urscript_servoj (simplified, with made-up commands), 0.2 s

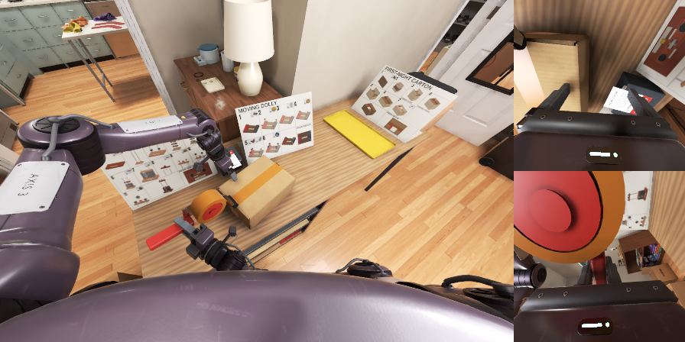R joints 14 13 -92 96 35 3 -59, 304 242 221, 55 83 7, -18 21 -96, 22. L joints 86 28 -110 74 -59 4 91, 571 136 136, 9 -13 -99, 73 68 -3, 110. Torso joints 799. Base. Head 0 54. Camera 125 1 750, 59 0 -81, 0 -100 0
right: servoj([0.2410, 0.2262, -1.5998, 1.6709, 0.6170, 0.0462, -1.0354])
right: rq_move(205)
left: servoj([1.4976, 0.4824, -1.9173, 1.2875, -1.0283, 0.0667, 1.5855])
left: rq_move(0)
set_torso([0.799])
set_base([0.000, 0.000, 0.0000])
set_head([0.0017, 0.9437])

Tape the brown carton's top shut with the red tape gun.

right: servoj([0.2240, 0.1902, -1.6131, 1.6187, 0.6291, 0.0575, -1.0603])
right: rq_move(255)
left: servoj([1.4911, 0.4785, -1.9253, 1.2929, -1.0174, 0.0349, 1.5951])
left: rq_move(1)
set_head([-0.0011, 0.9434])
